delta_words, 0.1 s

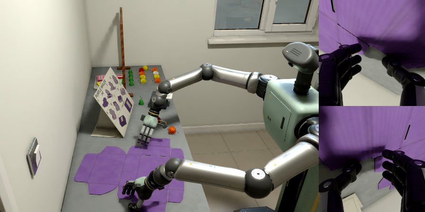R -73 952 1304, -33 86 -39, -3 -42 -91, 38, tips 0 -28 145, 23 27 147, 0 27 147, -23 27 147. L -111 952 887, -58 78 22, 22 41 -88, 37, tips 0 28 145, 23 -27 147, 0 -27 147, -23 -27 147. Base. Camera 981, 1 49 87, 100 -1 0

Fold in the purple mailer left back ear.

R right 19 near 2 ccw 2 open 2t500499501i500500500m500500500r500500500 L right 30 down 1 near 3 ccw 2 open 3t500502501i500500500m500500500r500500500 B500500500
